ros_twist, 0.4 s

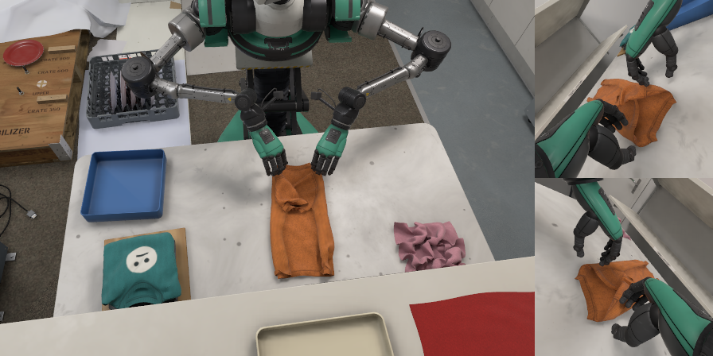R 519 -40 61, 8 4 -100, 84 54 9, 38, tips 15 20 125, 21 73 125, 4 73 126, -12 74 121, -28 76 110. L 524 104 57, 7 -5 -100, -83 56 -8, 38, tips 15 -20 124, 21 -74 125, 4 -74 125, -12 -74 122, -28 -76 109. Base. Camera 1217 -131 1093, -53 5 -85, 7 100 2

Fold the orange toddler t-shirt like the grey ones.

right_twist: {linear: {x: -0.007, y: 0.016, z: -0.037}, angular: {x: 0.02, y: -0.03, z: -0.03}}
right_gripper: {position: 0.038}
right_thumb: {thumb_x: 0.000, thumb_y: 0.000, thumb_z: 0.000}
right_index: {index_x: 0.000, index_y: 0.000, index_z: 0.000}
right_middle: {middle_x: 0.000, middle_y: 0.000, middle_z: 0.000}
right_ring: {ring_x: 0.000, ring_y: 0.000, ring_z: 0.000}
right_little: {little_x: 0.000, little_y: 0.000, little_z: 0.000}
left_twist: {linear: {x: -0.004, y: -0.014, z: -0.030}, angular: {x: -0.01, y: -0.03, z: 0.02}}
left_gripper: {position: 0.038}
left_thumb: {thumb_x: 0.000, thumb_y: 0.000, thumb_z: 0.000}
left_index: {index_x: 0.000, index_y: 0.000, index_z: 0.000}
left_middle: {middle_x: 0.000, middle_y: 0.000, middle_z: 0.000}
left_ring: {ring_x: 0.000, ring_y: 0.000, ring_z: 0.000}
left_little: {little_x: 0.000, little_y: 0.000, little_z: 0.000}
cmd_vel: {linear: {x: 0.000, y: 0.000}, angular: {z: 0.000}}
